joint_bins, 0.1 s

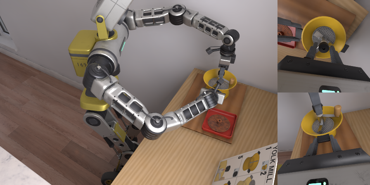R joints 66 30 -79 76 -69 36 -50, 562 8 102, 26 81 -53, 95 -30 0, 40. L joints 99 9 -112 45 110 -82 23, 594 107 152, 0 0 -100, 19 98 1, 42. Torso joints 424. Base. Camera 369 -867 955, -16 69 -71, 98 17 -6

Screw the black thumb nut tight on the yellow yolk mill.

128 128 128 128 128 128 128 68 128 129 129 130 128 129 173 98 128 128 128 128
